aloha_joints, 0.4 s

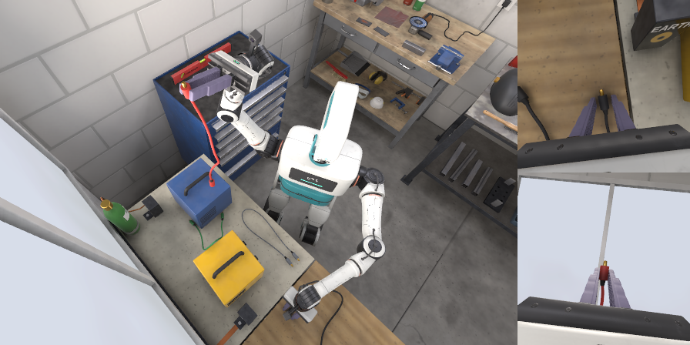R joints 164 31 -78 59 -128 81 -153, 384 -348 856, 91 -32 26, -33 -94 0, 19. L joints 93 12 -92 52 -90 79 -164, 648 90 15, 18 -8 -98, -41 -91 0, 36. Torso joints 244. Base. Camera 765 -64 1314, -47 -14 -87, -35 94 4
[1.626, 0.212, -1.613, 0.905, -1.565, 1.387, -2.869, 0.28, 2.860, 0.540, -1.360, 1.027, -2.228, 1.418, -2.671, 0.15, 0.244, 0.000, 0.000, 0.000]

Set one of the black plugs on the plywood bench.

[1.646, 0.212, -1.605, 0.904, -1.556, 1.406, -2.871, 0.28, 2.855, 0.539, -1.363, 1.048, -2.226, 1.436, -2.654, 0.00, 0.244, 0.000, 0.000, 0.000]
